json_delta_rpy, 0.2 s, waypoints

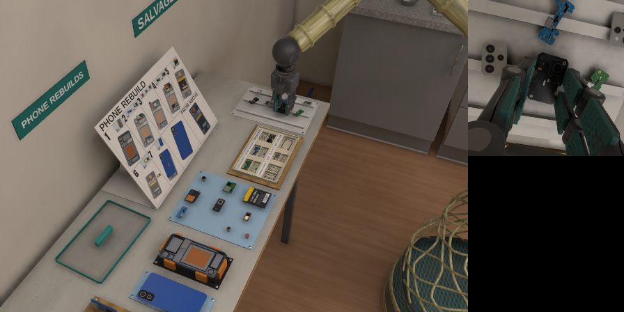R 806 -171 881, -3 -10 -99, -95 30 0, 34. Base. Camera 720 1119 1904, 14 -70 -70, -98 -20 0

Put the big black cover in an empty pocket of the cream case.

{"arm": {"position": {"x": -3.6, "y": 18.2, "z": 20.6}, "rotation": {"roll": 0.6, "pitch": -0.4, "yaw": 0.5}, "grip": 0.27}}
